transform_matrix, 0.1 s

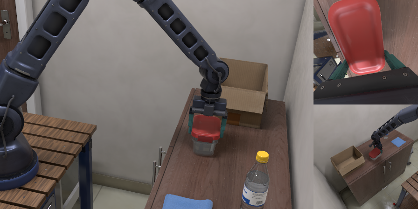R 740 207 80, 1 -11 -99, 100 8 0, 97. Camera 825 -1022 838, -18 86 -48, 97 24 5
matrix: -0.083 0.996 0.012 0.740 0.990 0.084 -0.114 0.207 -0.114 0.002 -0.993 0.080; gripper: 0.097

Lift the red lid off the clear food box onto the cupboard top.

matrix: -0.084 0.996 0.005 0.762 0.995 0.084 -0.052 0.209 -0.052 0.000 -0.999 0.112; gripper: 0.086
